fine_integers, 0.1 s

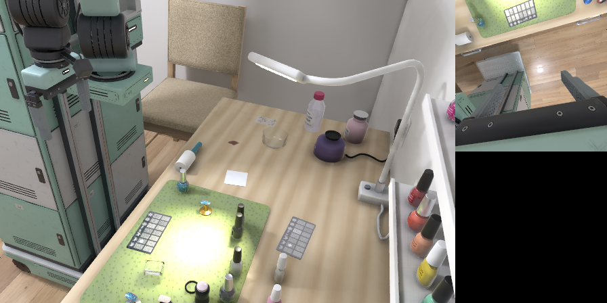R 338 -441 270, 0 0 -100, -1 -100 0, 110. Camera 837 -954 674, -24 77 -59, 94 33 5
33771,-44062,27021,-31400,212,14,11000

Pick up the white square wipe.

36362,-41501,24848,-31370,1170,21,10000
